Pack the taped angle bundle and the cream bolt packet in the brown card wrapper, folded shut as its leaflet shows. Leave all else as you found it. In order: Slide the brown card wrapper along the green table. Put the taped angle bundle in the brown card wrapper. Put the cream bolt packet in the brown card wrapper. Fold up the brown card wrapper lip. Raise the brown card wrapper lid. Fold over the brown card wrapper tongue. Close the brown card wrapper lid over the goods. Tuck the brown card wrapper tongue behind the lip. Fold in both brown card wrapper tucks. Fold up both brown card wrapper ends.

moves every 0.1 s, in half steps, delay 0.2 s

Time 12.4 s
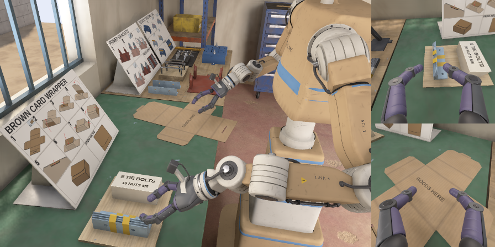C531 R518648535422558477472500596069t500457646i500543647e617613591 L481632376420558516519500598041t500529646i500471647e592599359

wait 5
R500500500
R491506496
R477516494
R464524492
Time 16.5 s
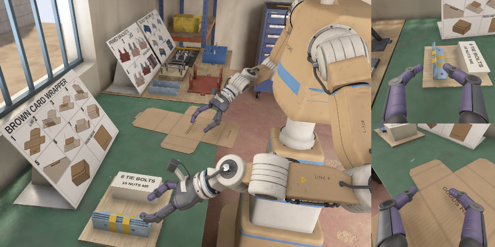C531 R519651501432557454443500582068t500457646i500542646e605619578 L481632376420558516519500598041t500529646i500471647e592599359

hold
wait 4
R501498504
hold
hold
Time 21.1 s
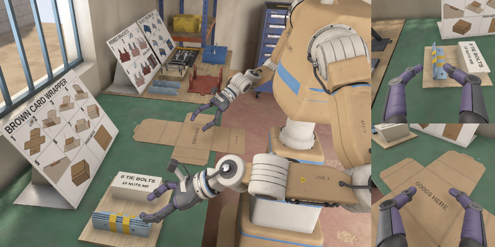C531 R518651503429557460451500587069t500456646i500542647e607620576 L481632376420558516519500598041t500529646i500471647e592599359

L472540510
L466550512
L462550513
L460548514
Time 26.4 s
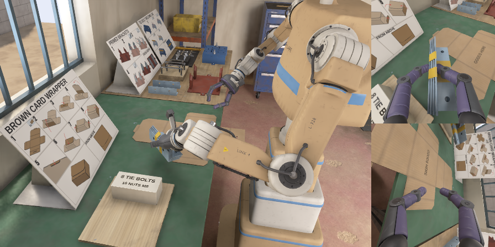C531 R534642531433553448434425507027t500478646i500522647e616594612 L484636448459558571587500550007t500511645i500487646e560605375

R520490532521478521500 L530492596502530499500e453498555
R520490532523476521500 L533492599502532499500e451496562
R520488532521476521500 L531490599500532500500e450490566
R517486530521476521500 L530492597500532500500
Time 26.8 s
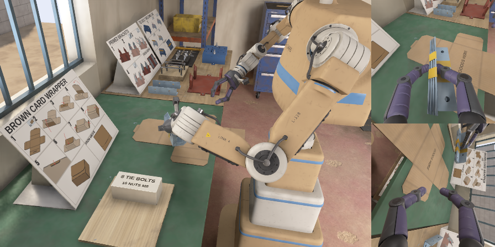C531 R537640538435552445448416483027t500478646i500522647e620585617 L491636470477557579596500528007t500511645i500487646e551606387

R517486530521478523500 L529498594500532500500
R519488530521478523500 L527508586502532499500
R518490528518480520500 L518530557502528499500
R515490523516482518500 L510552528500524500500
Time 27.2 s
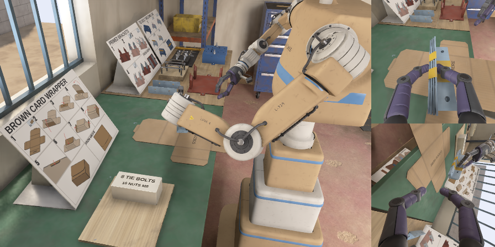C531 R542637546436551442469414459027t500478646i500522647e623576621 L499637495500557582600500500007t500511645i500487646e541603403

R509492510510488512500 L504554507500518500500
R504496501 L501540498500512500500
L502518493500506500500
hold
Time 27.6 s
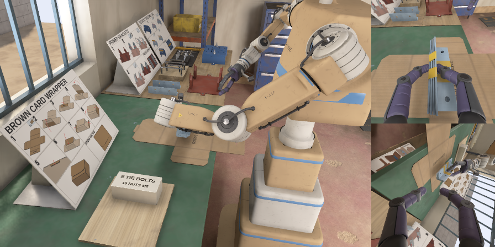C531 R544636550438550440484416448027t500478646i500522647e625570622 L501648502514557581599500483007t500511645i500487646e535598415

hold
hold
hold
hold
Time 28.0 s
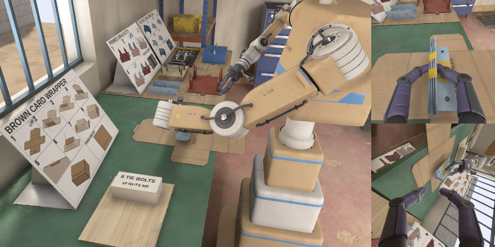C531 R544636550438550440484416448027t500478646i500522647e625570622 L501650502515557581598500481007t500511645i500487646e534596417

hold
R503496495
hold
hold
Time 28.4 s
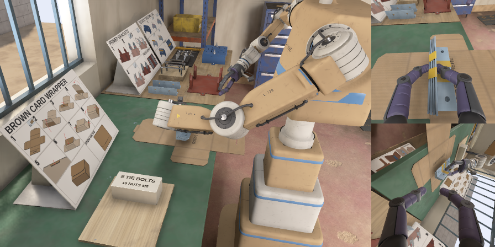C531 R544636550438550440483416448027t500478646i500522647e625570622 L501650502515557581598500481007t500511645i500487646e534596417

hold
L501502496
L503510495
L503512495
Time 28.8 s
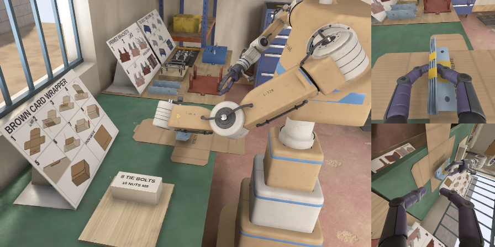C531 R544636550438550440483416448027t500478646i500522647e625570622 L501650502515557581598500481007t500511645i500487646e534596417

R501496498 L503514497t500476486i500538476
L501506498t500491496i500514494
Lt500501500i500499500
Lt500503500i500497500
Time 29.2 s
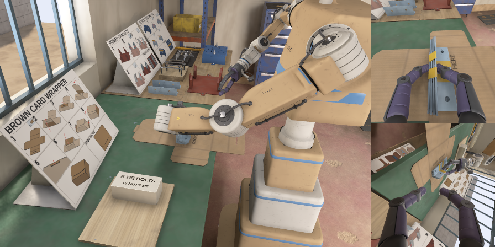C531 R544636550438550440483416448027t500478646i500522647e625570622 L501655501515557581598500482007t500511645i500487646e533596419

Lt500504500i500495500
Lt500510500i500491500
Lt500510501
Lt500506501
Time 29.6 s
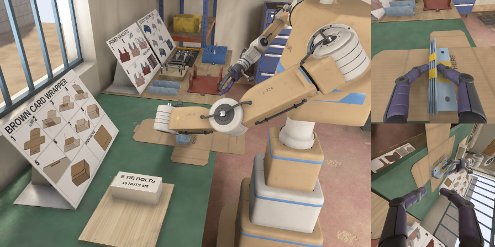C531 R544636550438550440484416448027t500478646i500522647e625570622 L501654501515557581598500481015t500516645i500484646e533595419

Li500498500
hold
hold
L503498497
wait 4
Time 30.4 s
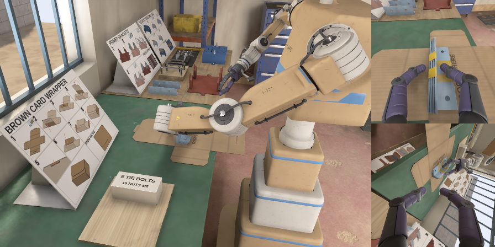C531 R544636550438550440483416448027t500478646i500522647e625570622 L501655501515557581598500482030t500523646i500477647e533595419

hold
L505496494
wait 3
R507500496509492508500 L501480487
R512502492516484518500 L499462473t500506500i500495500
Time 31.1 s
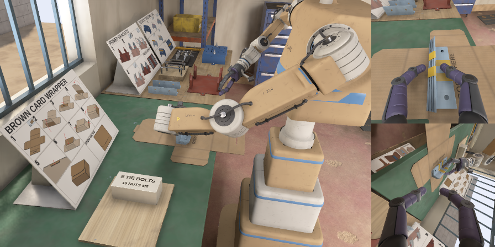C531 R544636550438550440483416448027t500478646i500522647e625570622 L501655501515557581598500482030t500523646i500477647e533596419

R514504490517480522500 L497450455500496500500t500518500i500483500
R514506490519480524500 L495444445500492500500t500529500i500472500
R514504490520480526500 L494458435500482500500
R514504492518480526500 L494474427502470499500
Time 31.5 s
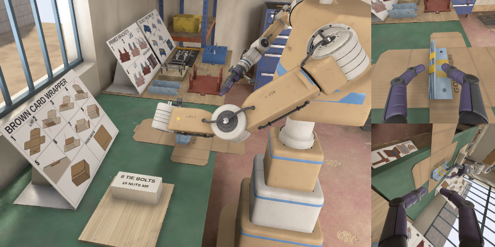C531 R546637549439549438498420440027t500478646i500522647e625570622 L500648496514557581599500483040t500529646i500472647e534597411

R516506491517480524500 L496486426502464499500
R516506491520478526500 L496492428502462499500
R514504492520480526500 L495496431502462499500
R514504490518480526500 L493498431502462499500i500499500
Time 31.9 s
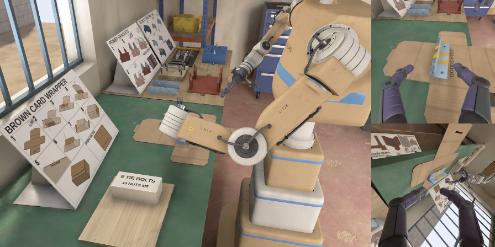C531 R549638547439546435522432430027t500478646i500522647e626572622 L498642481498558582600500503087t500553646i500449647e544604395

R514504490518480526500 L493498433500462500500
R514506492518482526500 L495498433500462500500
R514506492518482526500 L496498435502462501500
R514504492518480528500 L495496433501462502500
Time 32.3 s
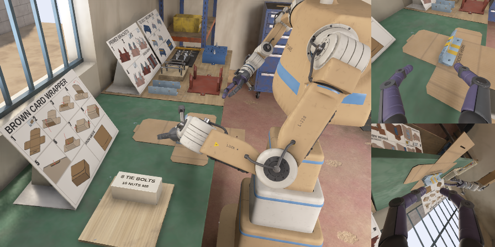C531 R551640545441544433546450427027t500478646i500522647e626573621 L495641466474558577595500532088t500553646i500448647e558609383

R514504492518480528500 L493496433500462500500
R514506492518482526500 L494498435500462500500
R514506492518482526500 L494498435501462502500
R514506492518482528500 L494498435501462502500
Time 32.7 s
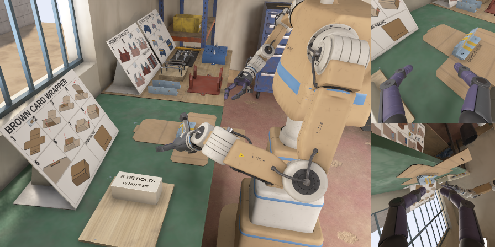C531 R554641544442542430565471429027t500478646i500522647e627574621 L493641451454558567582500557088t500553646i500448647e571611376

R514506492518482528500 L494498435500462500500
R514504492517482529500 L494496435500462500500
R514504492517482529500 L494496435500462500500
R514504492516482527500 L492498438498462501500
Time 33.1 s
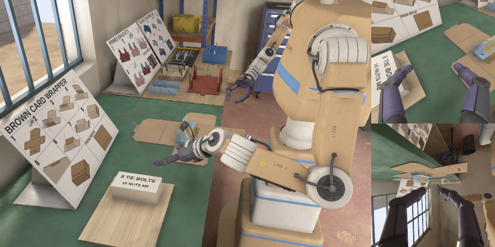C531 R557643542443540428577496437027t500478646i500522647e627576620 L491641436436557551563500578088t500553646i500448647e583612373

R514506492517482529500 L492498436498460501500e535510515
R514506492517484529500 L493496440501462502500e532512518
R514504492516484527500 L495496445501466502500
R513504494513486525500 L495496454498472501500
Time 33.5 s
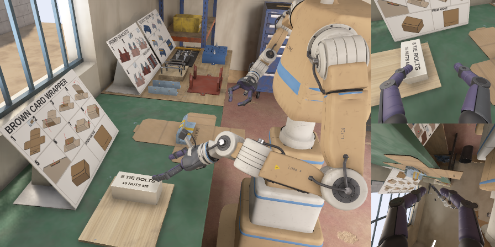C531 R560645540445537425584521449027t500478646i500522647e627577620 L488641422424558531537500593088t500553646i500448647e591613375

R507502496508492514500 L497498474498484501500
L500498492
hold
hold
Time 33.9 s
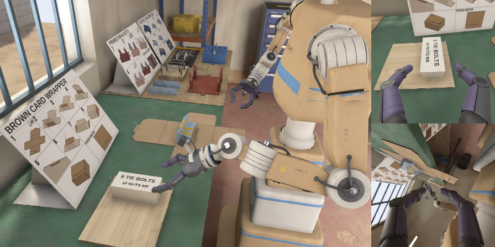C531 R562646539447536423583539460027t500478646i500522647e628578619 L486641412420557515519500598088t500553646i500448647e595615378

hold
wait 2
L500498500
hold
hold
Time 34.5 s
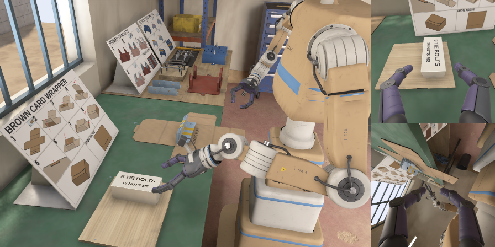C531 R562646539447536423583539461027t500478646i500522647e628578619 L486641412419557515518500598088t500553646i500448647e596615379

L502498499
hold
L500500500
L488508501
L474516503
L460526507
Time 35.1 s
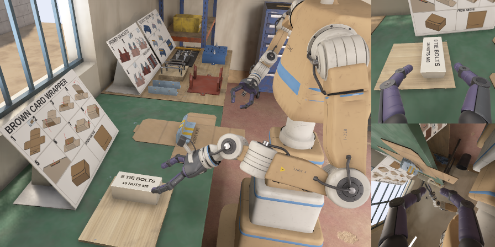C531 R562646539447536424583539461027t500478646i500522647e628578619 L486641412419557515518500598088t500553646i500448647e595616379

L452532507
L454532507
L462528505
L468522505
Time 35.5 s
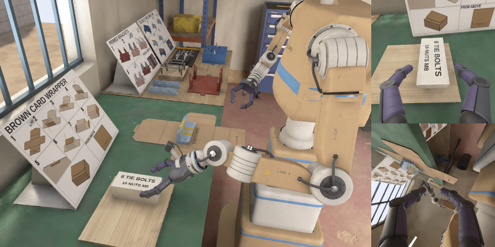C531 R562646539447536424583539461027t500478646i500522647e628578619 L478647414419557515518500598088t500553646i500448647e589618384

L474518505
L486510502
L496500499
hold
